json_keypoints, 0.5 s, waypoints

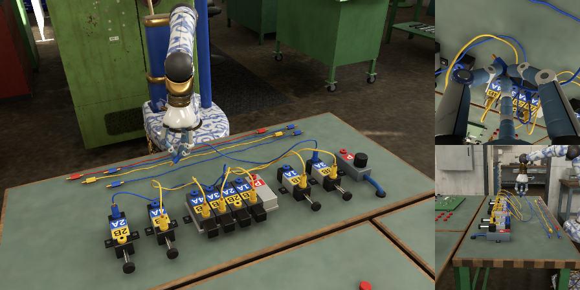R 526 -148 134, 5 -9 -99, 14 99 -8, 8, tips 0 -17 147, 10 2 144, -9 3 144. Base. Camera 1383 -368 701, -79 31 -53, 39 92 -3
{"arm": {"points": [520.4, -136.7, 253.2, 524.0, -161.6, 135.1, 527.9, -133.6, 132.7], "thumb": [0.0, -16.8, 146.7], "index": [9.8, 2.3, 144.3], "middle": [-9.2, 3.2, 144.4]}, "base": [0.0, 0.0, 0.000]}

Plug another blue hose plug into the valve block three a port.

{"arm": {"points": [579.6, -160.1, 267.9, 592.1, -124.4, 153.6, 596.1, -106.4, 161.4], "thumb": [0.0, -16.8, 146.6], "index": [0.9, 1.2, 139.6], "middle": [-1.1, 1.2, 140.0]}, "base": [0.0, 0.1, 0.000]}
